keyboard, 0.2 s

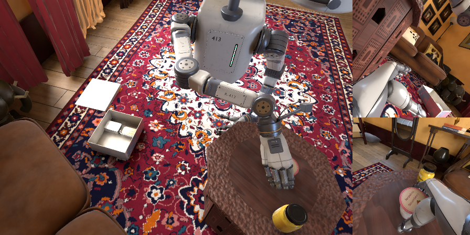R 351 605 269, 41 91 -8, -4 -7 -100, 90, tips 15 -6 125, 21 99 125, 4 99 126, -13 99 121, -28 97 106. L 245 866 638, -98 9 18, 20 23 95, 96, tips 15 12 123, 21 -106 124, 4 -106 125, -13 -107 122, -28 -104 102. Camera 1072, 2 79 61, 100 -3 0

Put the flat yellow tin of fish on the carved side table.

R> a5 r19 w1 x1
